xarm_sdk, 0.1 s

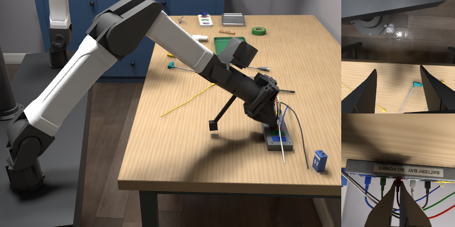R 643 -136 835, 83 -17 -53, 20 98 1, 9. L 285 285 992, -11 2 -99, 5 100 1, 75. Camera 283 -933 1369, 10 85 -51, 99 -13 -2
right.set_servo_cartesian([642.8, -135.5, 835.5, 179.0, 57.9, 167.5])
right.set_gripper_position(98)
left.set_servo_cartesian([285.1, 285.4, 992.2, 179.4, -6.2, 177.1])
left.set_gripper_position(850)

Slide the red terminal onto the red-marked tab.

right.set_servo_cartesian([642.0, -135.8, 835.0, 179.3, 57.7, 167.7])
right.set_gripper_position(268)
left.set_servo_cartesian([285.2, 285.3, 992.2, 179.4, -6.2, 177.2])
